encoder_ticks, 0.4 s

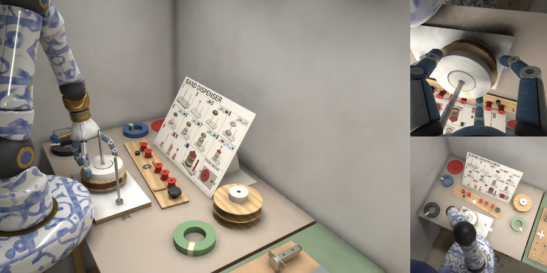R joints -38 18 13 134 -24 35 6, 289 206 78, 8 -16 -98, 43 90 -11, 120, tips 0 -77 146, 45 26 148, -64 39 146. Torso joints 582. Base. Camera 55 -776 676, 50 74 -46, 84 -54 4
1619,2251,2197,3575,1774,2443,2118,120,0,-77,146,45,26,148,-64,39,146,582,0,0,2048

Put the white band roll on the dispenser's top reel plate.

1620,2245,2199,3574,1777,2450,2115,141,0,-85,145,64,37,148,-75,44,144,582,0,0,2048
